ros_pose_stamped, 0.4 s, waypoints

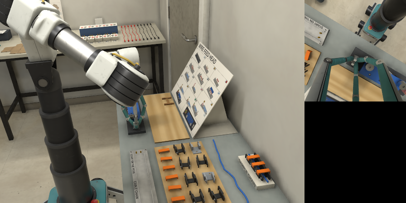R 329 -67 36, 0 -7 -100, 0 100 -7, 8, tips 0 -12 199, 5 7 198, -7 7 198. Camera 279 -1098 715, 11 87 -49, 99 -15 -5
pose: {position: {x: 0.3295, y: -0.0672, z: 0.0355}, orientation: {x: -0.001, y: 0.999, z: -0.037, w: 0.002}}
gripper: {position: 0.0077}
thumb: {thumb_x: 0.0000, thumb_y: -0.0123, thumb_z: 0.1993}
index: {index_x: 0.0047, index_y: 0.0070, index_z: 0.1977}
middle: {middle_x: -0.0072, middle_y: 0.0070, middle_z: 0.1976}

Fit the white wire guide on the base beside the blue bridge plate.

pose: {position: {x: 0.3306, y: -0.0676, z: 0.0518}, orientation: {x: 0.000, y: 1.000, z: -0.030, w: 0.000}}
gripper: {position: 0.0271}
thumb: {thumb_x: 0.0000, thumb_y: -0.0207, thumb_z: 0.1991}
index: {index_x: 0.0167, index_y: 0.0114, index_z: 0.1986}
middle: {middle_x: -0.0172, middle_y: 0.0104, middle_z: 0.1986}
